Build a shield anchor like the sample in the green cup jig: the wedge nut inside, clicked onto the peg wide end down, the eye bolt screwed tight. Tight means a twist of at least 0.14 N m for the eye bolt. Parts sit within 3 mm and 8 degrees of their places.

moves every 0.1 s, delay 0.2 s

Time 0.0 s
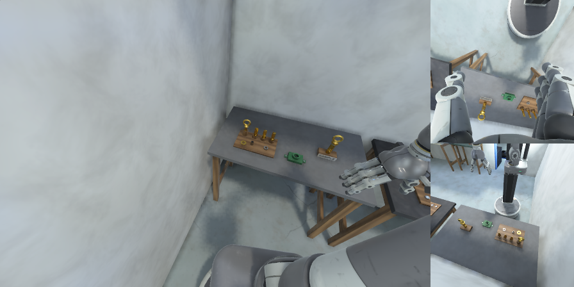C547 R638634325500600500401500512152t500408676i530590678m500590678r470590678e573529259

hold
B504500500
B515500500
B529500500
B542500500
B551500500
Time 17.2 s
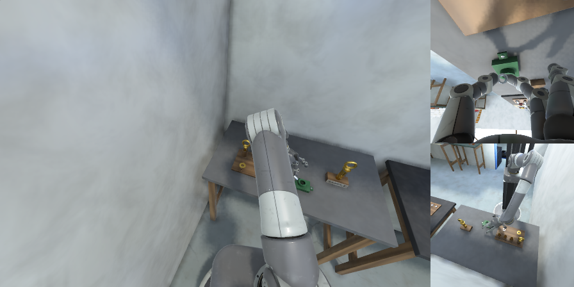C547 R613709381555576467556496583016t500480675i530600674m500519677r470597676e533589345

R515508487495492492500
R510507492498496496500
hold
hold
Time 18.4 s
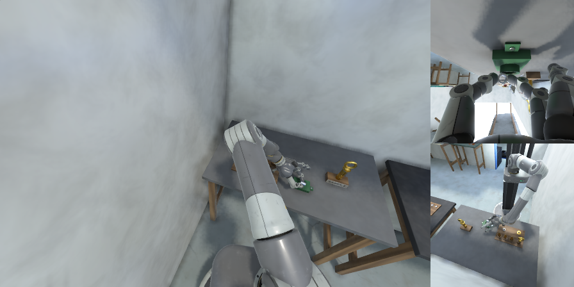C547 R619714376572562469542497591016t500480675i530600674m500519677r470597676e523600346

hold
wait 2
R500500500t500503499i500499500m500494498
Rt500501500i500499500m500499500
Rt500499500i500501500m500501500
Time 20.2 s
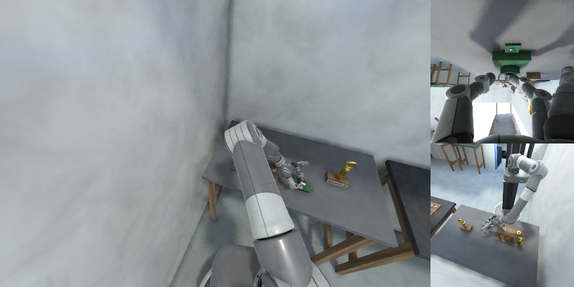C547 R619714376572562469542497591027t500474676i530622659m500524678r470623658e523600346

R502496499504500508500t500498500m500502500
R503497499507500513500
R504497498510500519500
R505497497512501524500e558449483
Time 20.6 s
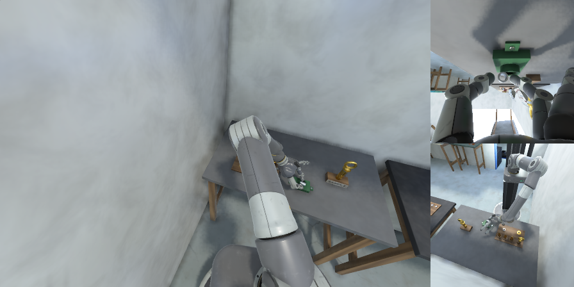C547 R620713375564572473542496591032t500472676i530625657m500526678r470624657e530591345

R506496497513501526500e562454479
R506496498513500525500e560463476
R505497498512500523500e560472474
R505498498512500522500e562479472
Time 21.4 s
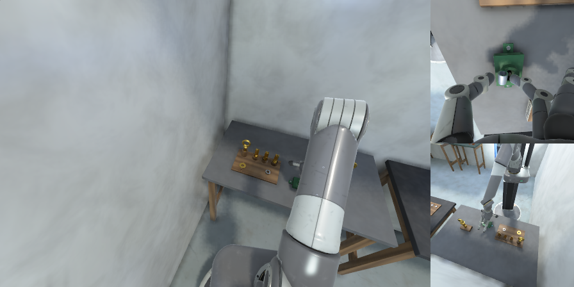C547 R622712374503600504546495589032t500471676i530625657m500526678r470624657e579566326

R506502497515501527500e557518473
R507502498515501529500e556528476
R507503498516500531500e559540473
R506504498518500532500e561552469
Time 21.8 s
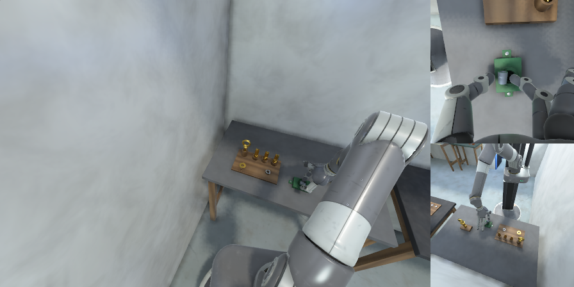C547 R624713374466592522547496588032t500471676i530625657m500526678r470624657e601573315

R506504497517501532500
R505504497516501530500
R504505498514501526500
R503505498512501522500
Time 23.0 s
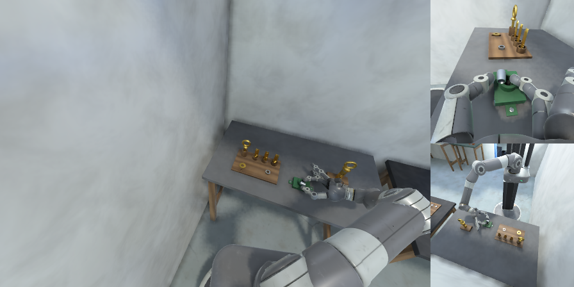C547 R626715373419534547550499587032t500471676i530625657m500526678r470624657e631618297

Rt500505500
R499500500t500505500m500495500
Rt500505500m500495500
Rt500505500m500495500
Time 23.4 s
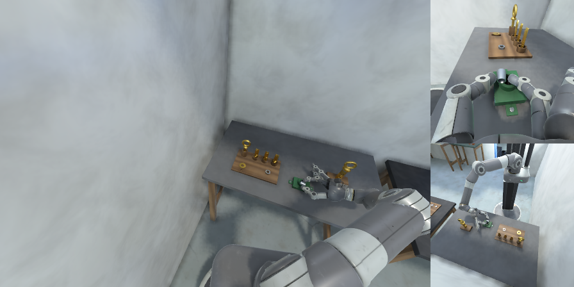C547 R626715373419534547550499587022t500476676i530625657m500522678r470624657e631619297

Rt500505500m500495500
Rt500501499m500498499
Rt500503498i500499501m500494497r500498502
Rt500506498i500495505m500490496r500493506
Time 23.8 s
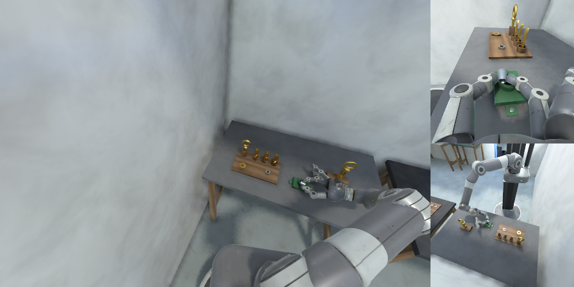C547 R626715373419534547550499587016t500479676i530625657m500519679r470624657e631619297

R500498500t500508497i500492507m500488495
R500496500500500499500i500492507m500489496r500492506
R500493501499500497500i500492506r500492506
R499490501497500494500i500491506r500492506
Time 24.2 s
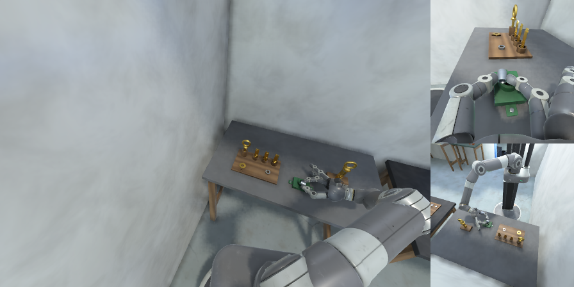C547 R626714373419535547550498587014t500480676i530618663m500517677r470617663e631617297

R499488502493500487500i500493505r500492505
R498488503490500481500i500492505r500492505
R497488504488500477500i500492505r500492505
R497490504486500474500i500495503r500492505
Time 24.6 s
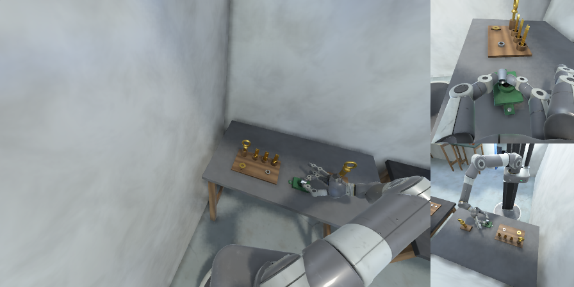C547 R626710374427553543550497587014t500480675i530608670m500518677r470607670e626600301

R497492505484499470500i500496502r500493503
R496494505483499468500e441446530
R495495506483499468500i500497501r500497501e443457525
R495497505484500470500i500497501r500497501e448469522
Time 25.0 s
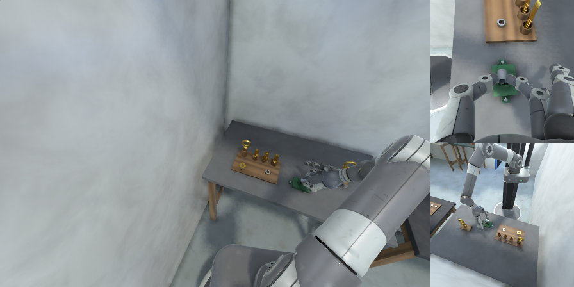C547 R625708375458587527548496588014t500480675i530602674m500517677r470598675e606574312

R496498506485500471500i500496502e447480525
R496499506486499473500i500495502e445490529
R495501506487499475500e444500531
R496502505487499477500e444507531
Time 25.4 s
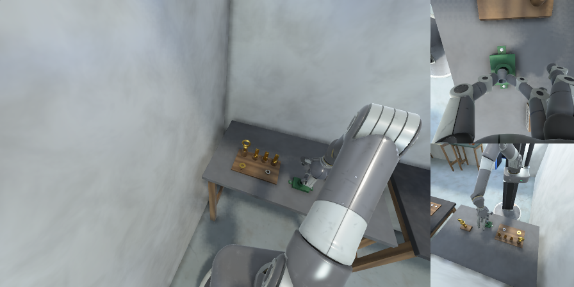C547 R624707377498600507546495589014t500480675i530597675m500517677r470595676e583564322

R496502505488500478500e446514530
R497502505489500480500e452517526
R498503503492499485500e463517520
R500502501495499491500
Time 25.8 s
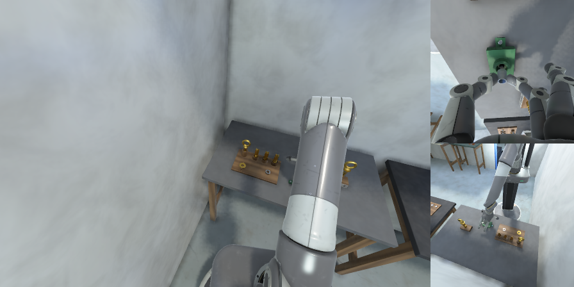C547 R623707379529595491545495589014t500480675i530594676m500517677r470595676e562568333

R500502499497500496500
R500501500499500498500
hold
hold
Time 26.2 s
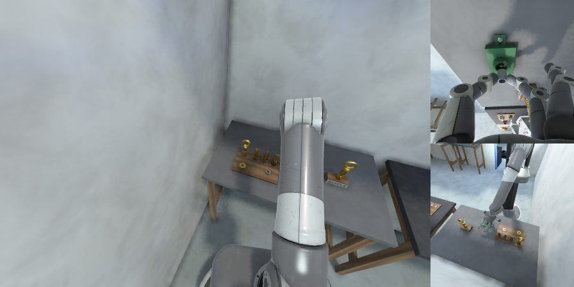C547 R623708379537592487544495590014t500480675i530594676m500518677r470595676e556571336

R500503499498500498500
R500506500497500497500
R500508501498500498500
R500508500
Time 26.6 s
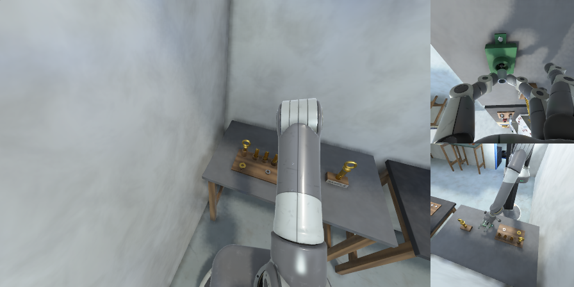C547 R624709379540591485543496590014t500480675i530594676m500518677r470595676e554574338

R500507499
R499505500
R499503500
R500503500
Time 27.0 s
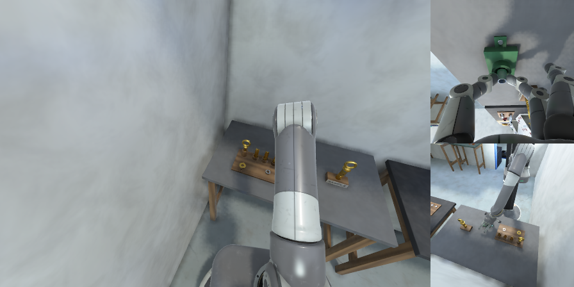C547 R624712379540590484544496590014t500480675i530594676m500518677r470595676e553576339

hold
hold
R500502500
R500501499
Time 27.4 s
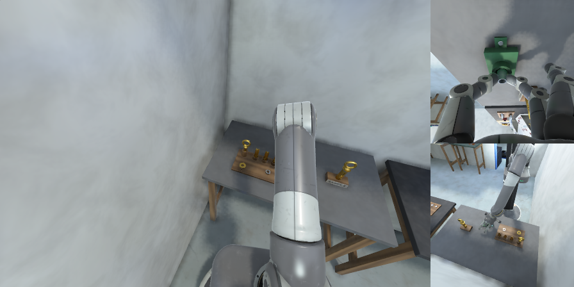C547 R623712379540590484543497590014t500480675i530594676m500518678r470595676e553576339

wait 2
Rt500503499m500494498
Rt500500501m500499500
Rt500498500m500501500
Rt500497500m500502500
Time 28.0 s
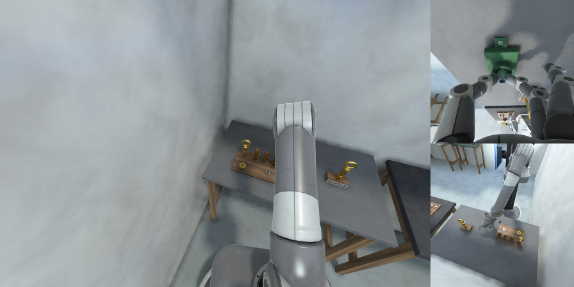C547 R623712379540590484543496590015t500480675i530594676m500519678r470595676e553576339

Rt500496500m500502499
hold
hold
Ri500507497m500501500r500507497
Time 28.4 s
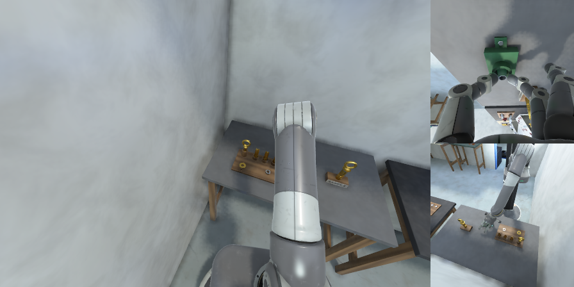C547 R623712379540590484543496590020t500478675i530594676m500521677r470595676e553576339

Rt500498501i500518490r500516492
Ri500520489m500501501r500517491
Ri500518488r500516489
Rt500499500i500513490r500514490
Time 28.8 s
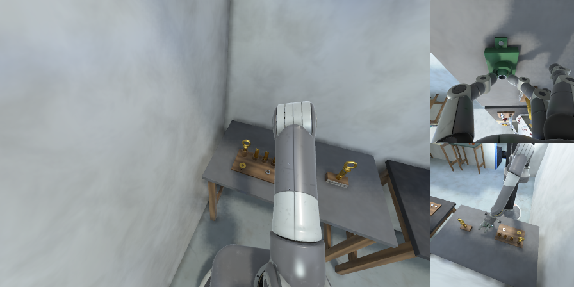C547 R623712379540590484543496590023t500476676i530610668m500522678r470609669e553576339

Ri500505495r500511491
R500497500500500501500t500505500i500507494m500494500r500508494
R501491500501499504500t500505500
R501489500502499507500t500505500m500494500
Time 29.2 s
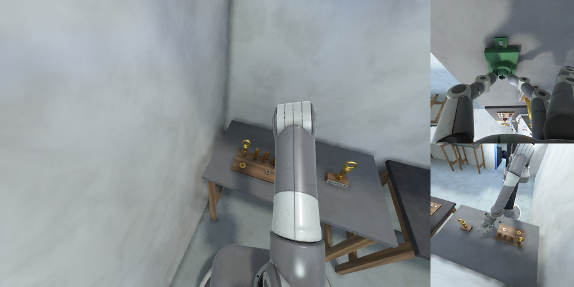C547 R623712378540590484543497590022t500476676i530619662m500522678r470623658e554576339

R502492499504499510500t500505500i500503497m500494500
R502496499504498512500t500505500m500494500
R503498500505497513500t500505500m500494500
R503499500506498515500t500505500m500494500
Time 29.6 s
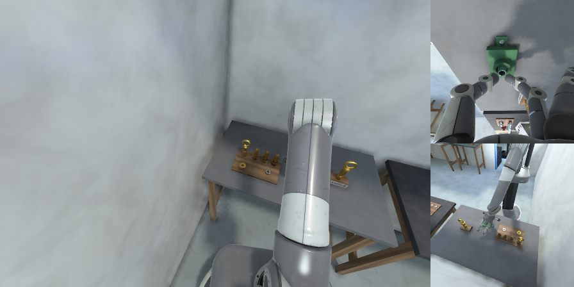C547 R624709378527596489541498591008t500482676i530623659m500514678r470625657e565569333

R503500499505498515500t500505500m500494500
R504500500505498514500t500505500
R502500501505498512500t500502500m500498499
R501501500503499508500t500507497i500502498m500488494r500497502
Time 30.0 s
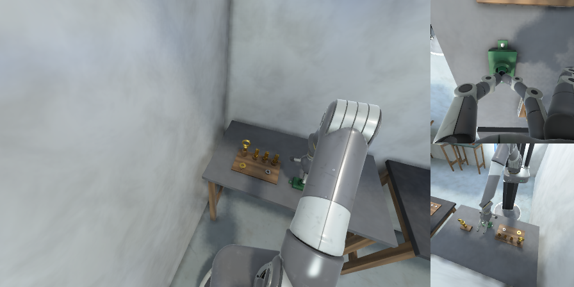C547 R624709379507600497538500592000t500487676i530621660m500508679r470625657e582567325

R500504499t500503498i500496503m500494497r500493506
R500505500501500501500t500503499i500496503r500493506
R500505501r500492506
R500506499r500493505
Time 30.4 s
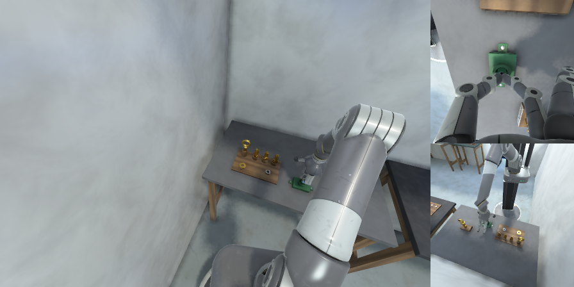C547 R625710379500600500537500593000t500488676i530615665m500507678r470619662e588568322

R500508499t500503499r500494504
Rt500507497m500490496r500497502
Rt500518492i500504497m500475487r500497502
R499507499t500527485i500502499m500463476r500494504
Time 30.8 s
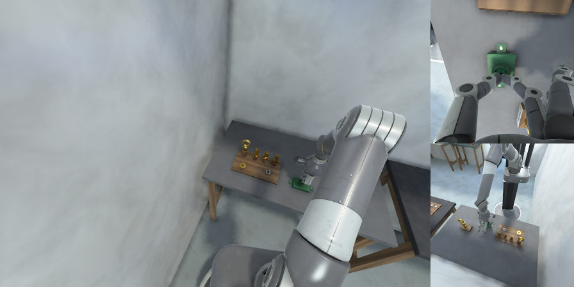C547 R625710379500600501537499593000t500487676i530612667m500506677r470612667e588569323

Rt500527485i500499501m500462475r500492505
Ri500497502m500461475r500492505
R498501500t500524487i500498501m500465479r500497502
R496491503t500512493i500505496m500482490r500508495
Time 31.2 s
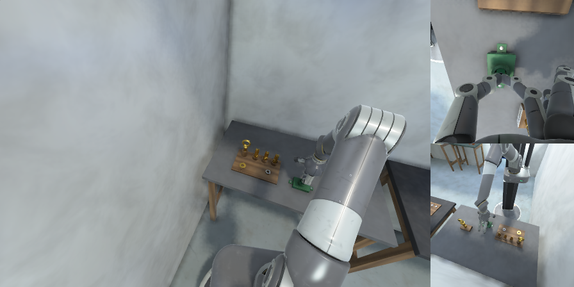C547 R625710379500600501537499593000t500489675i530612668m500505676r470605671e588569323

R489481512t500497499i500510492m500504499r500516489
R479475524t500492500i500511491m500512501r500516489
R471476533t500493501i500509492r500513490
R468479537r500507494
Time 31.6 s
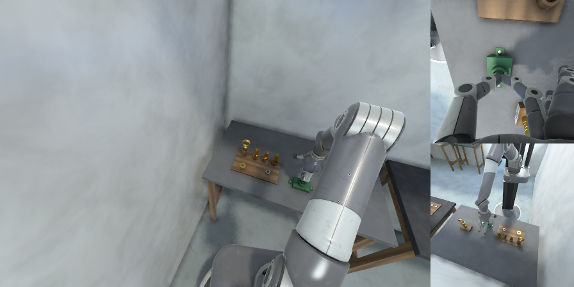C547 R619703385500600500537500593000t500486675i530619662m500509676r470617663e583566323

R468480537
R468481536r500503497
R467482537
R468484537
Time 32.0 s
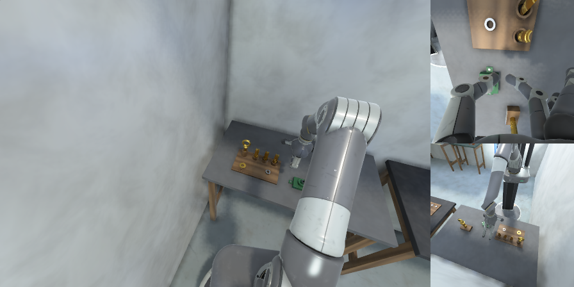C547 R605694401500600500537500593013t500481676i530624657m500517678r470622660e574566328

R473492530
R483504520
R493509509
R498505503
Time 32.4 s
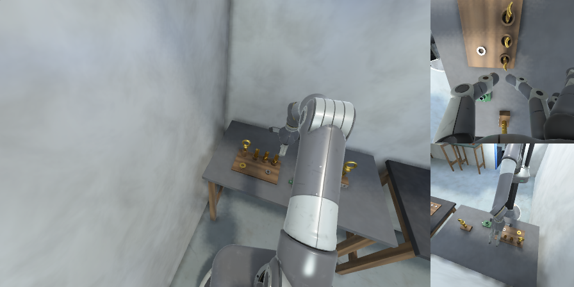C547 R594691413500600500537500593013t500481676i530625657m500517678r470622659e567571333

hold
hold
hold
R501505500
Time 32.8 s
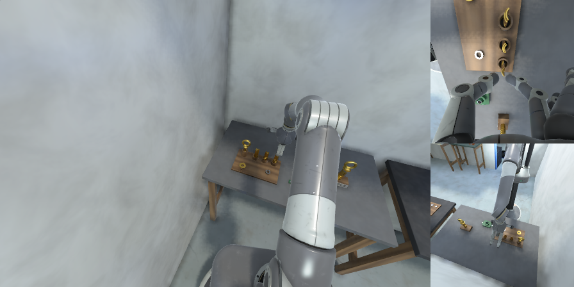C547 R593692414500600500537500593013t500481676i530625657m500517678r470622659e567572334

R501511500500499500500
R500515500
R500514501
R500512500
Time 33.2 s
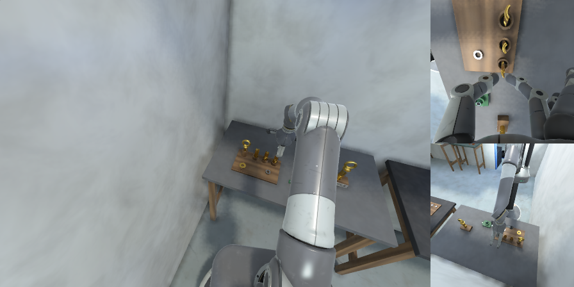C547 R593697414500600500536500593013t500481676i530625657m500517678r470622659e568574335

R500509500
hold
R499501500
hold
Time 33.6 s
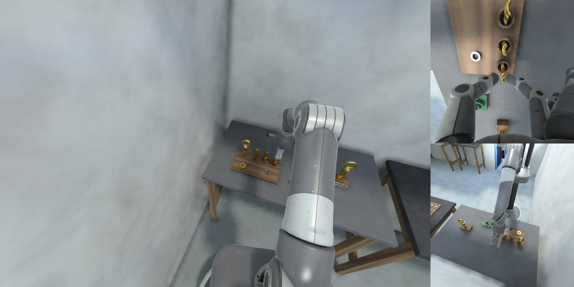C547 R593701414500600500536500593013t500481676i530625657m500517678r470622659e568576336

R500500500
Rt500504500m500496500r500503497
Rt500505500
Rt500505500m500495500
Rt500505500m500495500r500503497
